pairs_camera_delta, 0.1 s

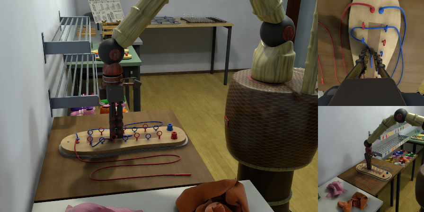R -149 89 1151, 0 93 37, -32 -35 88, 16. Camera 556, 1 -93 -37

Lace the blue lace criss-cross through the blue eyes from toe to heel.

position x=+0 y=+1 z=+0 rotation rx=+0.0 ry=-0.5 rz=-0.2
